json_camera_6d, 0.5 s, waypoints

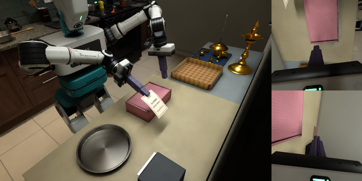R 46 15 727, 73 65 -21, 29 -58 -77, 0. L 153 -78 882, 21 85 48, -77 -16 62, 0. Camera 613, -5 -80 -60
{"right": {"position": [0.046, 0.015, 0.727], "rotation": [0.617, -0.500, 0.608, 0.287, -0.577, -0.765], "gripper": 0.000}, "left": {"position": [0.153, -0.078, 0.882], "rotation": [-0.606, 0.502, -0.618, -0.767, -0.161, 0.621], "gripper": 0.000}}

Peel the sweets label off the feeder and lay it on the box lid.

{"right": {"position": [0.043, -0.050, 0.831], "rotation": [0.608, -0.504, 0.614, 0.290, -0.579, -0.762], "gripper": 0.000}, "left": {"position": [0.153, -0.078, 0.882], "rotation": [-0.606, 0.501, -0.618, -0.767, -0.161, 0.621], "gripper": 0.001}}
